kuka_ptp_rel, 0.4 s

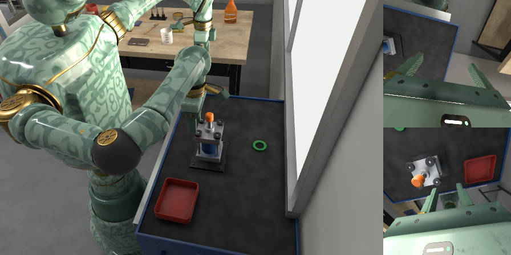R joints 102 22 -86 100 -121 119 -142, 425 -61 213, -1 -1 -100, 0 -100 1, 45. L joints 120 66 -106 120 140 -113 89, 379 304 214, 0 -1 -100, 0 100 -1, 110. Torso joints 422. Base. Camera 575 -636 795, -19 68 -71, 97 22 -5

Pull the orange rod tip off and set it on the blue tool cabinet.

R: PTP_REL {A1 2.63, A2 -10.84, A3 0.60, A4 -14.84, A5 -0.06, A6 2.45, A7 -5.44}
L: PTP_REL {A1 1.12, A2 3.38, A3 -0.06, A4 -0.87, A5 1.43, A6 -3.10, A7 -2.20}
SET_torso({t1 1.2})
